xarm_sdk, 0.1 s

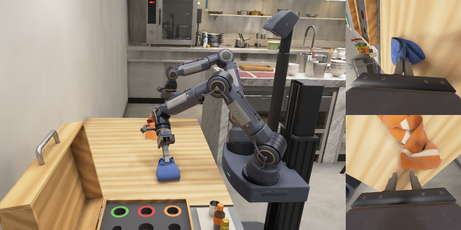R 442 -350 952, 2 -2 -100, 71 -71 3, 34. L 485 159 900, -10 70 -71, 10 -70 -71, 4. Base. Camera 556 1242 1485, -8 -94 -33, -100 7 3
right.set_servo_cartesian([442.5, -350.2, 951.9, 178.1, 0.1, 44.9])
right.set_gripper_position(265)
left.set_servo_cartesian([484.9, 159.5, 899.9, -135.1, -0.3, 8.1])
left.set_gripper_position(28)
base.move(0.0, 0.0, 0.0)

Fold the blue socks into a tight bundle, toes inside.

right.set_servo_cartesian([442.6, -350.3, 951.8, 178.1, 0.1, 44.9])
left.set_servo_cartesian([484.9, 159.6, 900.1, -135.0, -0.3, 8.1])
left.set_gripper_position(275)
